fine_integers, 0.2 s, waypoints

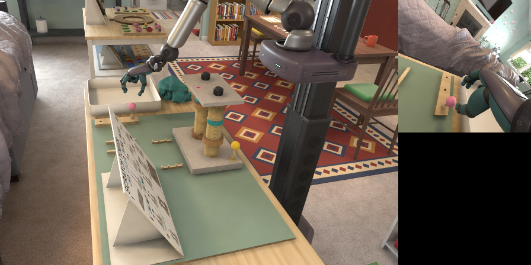R 618 -279 166, 19 -7 -98, 93 -32 20, 46, tips 15 16 124, 24 77 125, 6 77 125, -10 40 66, -21 39 60. Base. Camera 795 1062 773, -30 -81 -51, -95 31 8
61774,-27911,16556,24149,17260,1690,4625,1450,1606,12428,2357,7731,12550,605,7731,12496,-1012,3995,6600,-2126,3894,5957,0,0,0

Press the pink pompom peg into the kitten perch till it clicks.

61950,-28486,14964,24165,17154,1677,4646,1449,1618,12429,2354,7727,12552,602,7715,12492,-1018,3987,6593,-2097,3891,5959,17,10,-2
